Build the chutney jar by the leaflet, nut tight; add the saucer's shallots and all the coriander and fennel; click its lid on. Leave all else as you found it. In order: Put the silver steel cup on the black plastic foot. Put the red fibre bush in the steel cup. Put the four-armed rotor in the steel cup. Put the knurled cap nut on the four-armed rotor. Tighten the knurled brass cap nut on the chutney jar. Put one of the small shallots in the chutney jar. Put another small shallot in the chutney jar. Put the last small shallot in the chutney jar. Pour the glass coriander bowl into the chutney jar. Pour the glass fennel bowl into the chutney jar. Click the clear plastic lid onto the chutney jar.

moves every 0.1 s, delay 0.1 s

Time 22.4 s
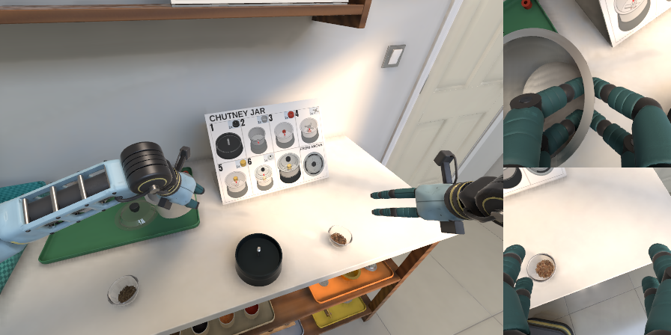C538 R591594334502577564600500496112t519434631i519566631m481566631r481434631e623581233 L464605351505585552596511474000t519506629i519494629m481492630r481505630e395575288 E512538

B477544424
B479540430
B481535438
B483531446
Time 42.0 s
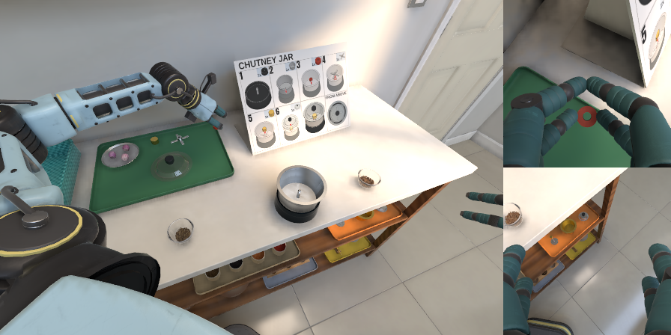C548 R622590299525577559592500462112t519434631i519566631m481566631r481434631e621577196 L480606392537581546576501436000t519506631i519492631m481483631r481518631e406557311 E532548

L554490426
L557492429499504500500
L561495432499504500500
L564497436499505500500
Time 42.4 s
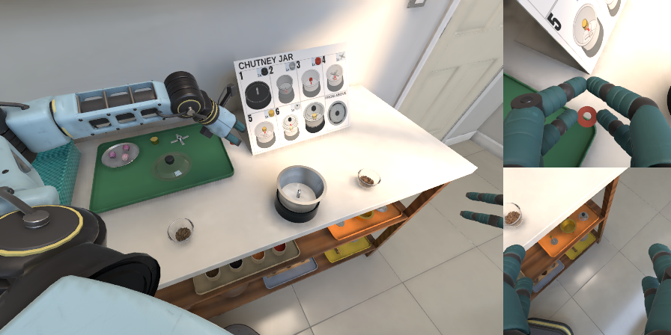C548 R622590299525577559592500462112t519434631i519566631m481566631r481434631e621577197 L498603368539581544573501432000t519506631i519492631m481483631r481518631e407557312 E532548

L567500439500505499500e543523534
L569502442500505499500e553524537
L568506445500504499500e562526535
L565508449e566526531
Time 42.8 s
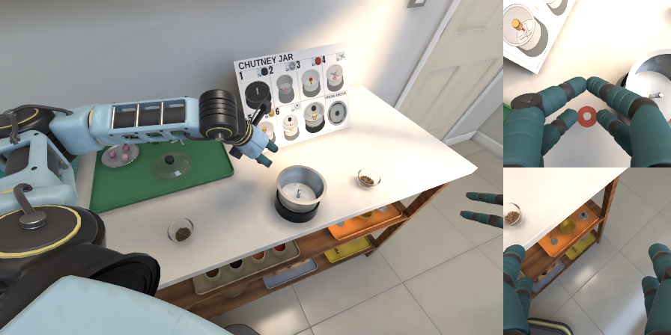C548 R622590299525577559592500461112t519434631i519566631m481566631r481434631e621577197 L515603351541581542571501429000t519506631i519492631m481483631r481518631e417563320 E532548

L552509458500502500500
L538508467
L521505479
L509503489500501499500
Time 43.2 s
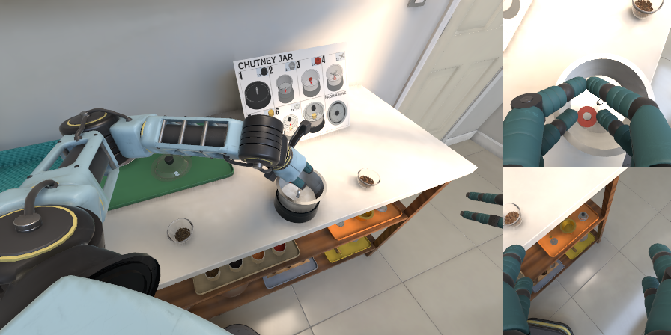C548 R622590299525577559592500461112t519434631i519566631m481566631r481434631e620577196 L534606337542581541569501427000t519506631i519492631m481483631r481518631e436571329 E532548

L503501495
hold
hold
hold
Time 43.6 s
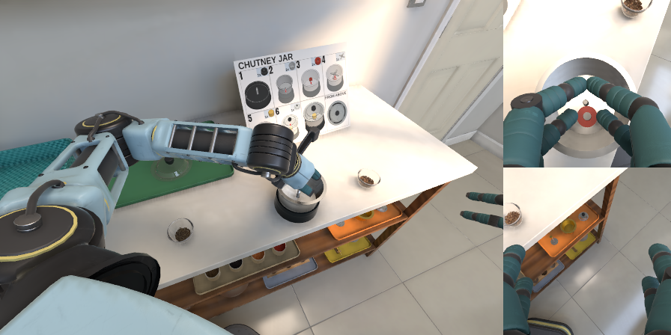C548 R622590299525577559592500462112t519434631i519566631m481566631r481434631e621577196 L536606335543581541568500427000t519506631i519492631m481483631r481518631e438571329 E532548

L503505505
L506511510
L507519511
L506524508
L503525504
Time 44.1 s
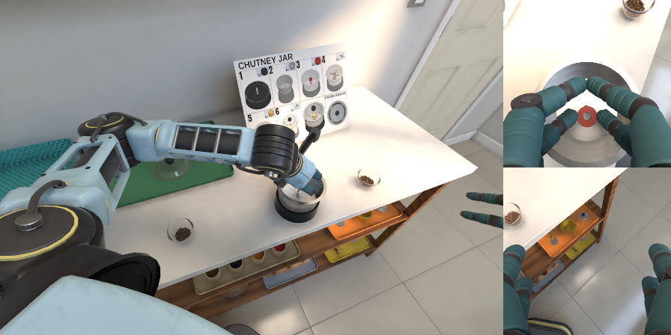C548 R622590299525577559592500462112t519434631i519566631m481566631r481434631e621577197 L537610338543581540568500427000t519506631i519492631m481483631r481518631e439573329 E532548

L501523502
L499516500
L499509499
hold
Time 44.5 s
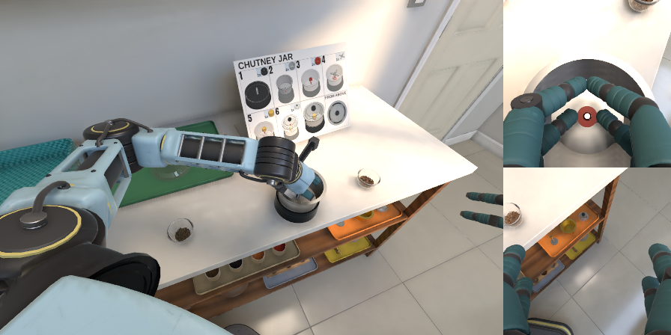C548 R622590299525577559592500462112t519434631i519566631m481566631r481434631e621577196 L538616338543581540568500427000t519506631i519492631m481483631r481518631e439575328 E532548

hold
hold
Lr500499500
Lt500503500i500498500m500500499r500500501
Lt500510500i500491500m500497500r500502500
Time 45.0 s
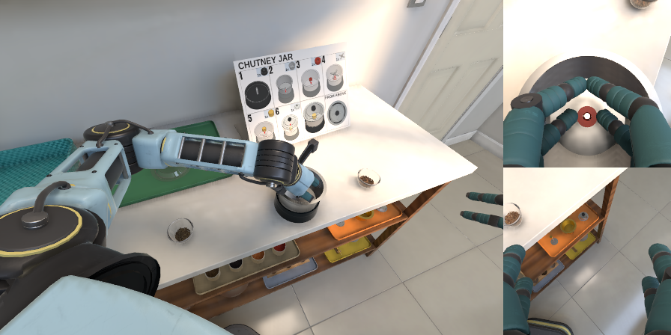C548 R622590299525577559592500462112t519434631i519566631m481566631r481434631e621577197 L538617338543581541568500427000t519506631i519492631m481483631r481518631e439575328 E532548

Lt500515500i500486500m500495500r500504500
Lt500513500
Lm500496500
Lm500497500r500502500
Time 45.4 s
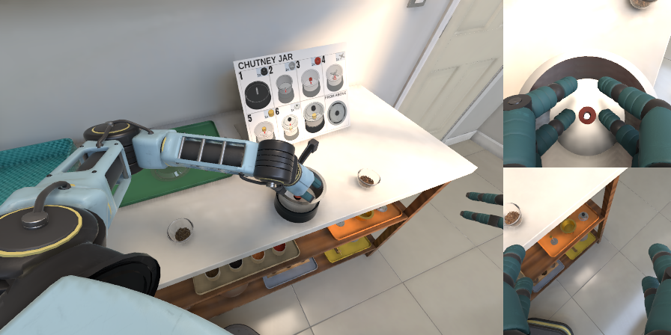C548 R622590299525577559592500462112t519434631i519566631m481566631r481434631e621577197 L538617338543581541568500427021t519519631i519482631m481480631r481521631e439575328 E532548

hold
Lm500498501
Lm500498501
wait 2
L499485500
L498470500t500505500i500495500m500494500r500507500
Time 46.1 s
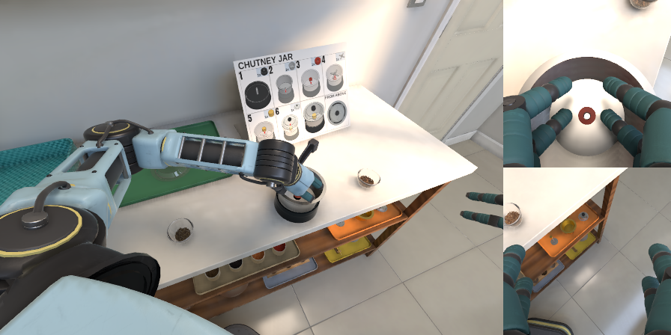C548 R622590299525577559592500462112t519434631i519566631m481566631r481434631e621577197 L538617338543581540568500427027t519522631i519478631m481477632r481522631e439575328 E532548

L493462504m500495500r500506500
L484464510500498500500m500497499r500504500
L468474522500495500500
L453483533500491500500
